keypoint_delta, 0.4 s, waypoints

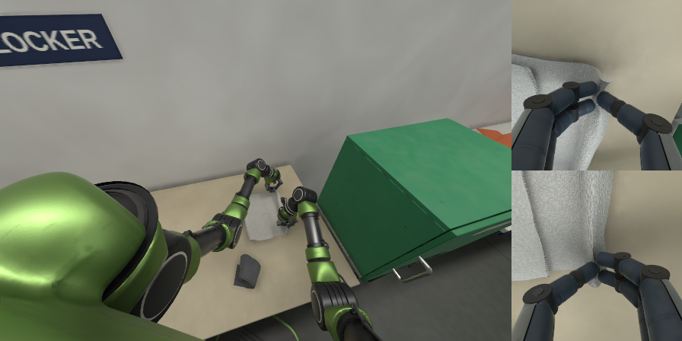R 154 801 398, 11 99 7, 96 -13 25, 0, tips 0 -7 142, 12 8 144, -12 8 144. L 109 799 618, 18 98 5, 95 -18 26, 0, tips 0 8 143, 12 -8 144, -12 -8 145. Base. Head 28 46. Camera 1664, 0 72 69, 100 0 0

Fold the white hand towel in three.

R460489487521497511520493511t500508496i500494497m500494498 L455491488530490508531495509t500492496i500507498m500505498 B500500500
